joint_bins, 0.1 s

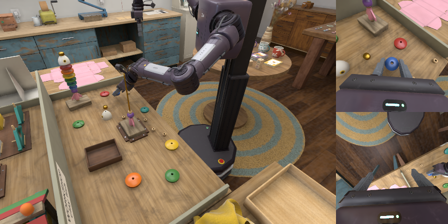R joints -35 138 50 109 -79 36 146, 461 -221 308, 1 -1 -100, -1 100 -1, 110. L joints 60 38 -81 95 -30 -41 -86, 618 68 56, 66 -24 -71, -34 -94 0, 39. Torso joints 720. Camera 434 1018 626, -10 -78 -61, -99 12 0

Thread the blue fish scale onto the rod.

128 128 128 128 128 128 128 255 131 138 135 139 115 130 136 82 128
